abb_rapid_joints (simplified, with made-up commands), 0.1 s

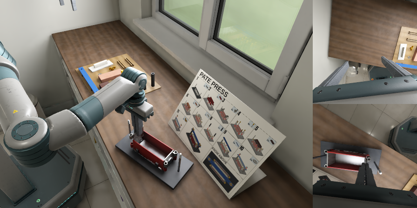R joints 104 106 -102 108 -94 92 1, 327 -680 99, 0 0 -100, -2 100 0, 3. L joints 109 37 -95 81 104 -99 45, 676 256 292, 0 0 -100, 0 -100 0, 128. Torso joints 661. Base. Camera -72 -1119 795, 56 48 -68, 65 -76 0
T_ROB_R: MoveAbsJ [103.8,106.0,-102.2,108.2,-93.6,92.2,1.3], v10, fine, tool0;
T_ROB_R: g_MoveTo 2.9;
T_ROB_L: MoveAbsJ [109.3,36.5,-95.2,80.8,104.3,-98.6,44.7], v10, fine, tool0;
T_ROB_L: g_MoveTo 128.0;
Set_torso [661.0];
Set_base [0.0,0.0,0.0];

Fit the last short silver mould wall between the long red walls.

T_ROB_R: MoveAbsJ [103.3,106.0,-103.0,108.1,-93.9,90.9,1.3], v40, fine, tool0;
T_ROB_R: g_MoveTo 0.0;
